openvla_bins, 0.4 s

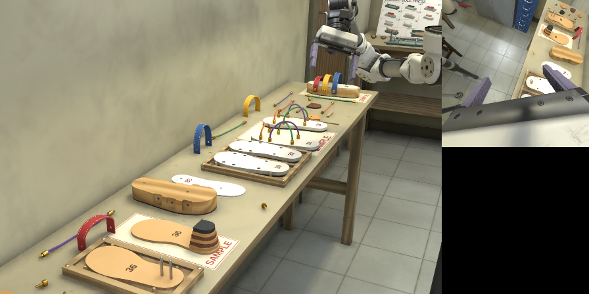R 316 -218 1454, -18 92 -33, -96 -25 -16, 110. Base. Camera 659, 0 -93 -37

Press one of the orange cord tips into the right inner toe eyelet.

128 128 128 128 128 128 255 163 130 137
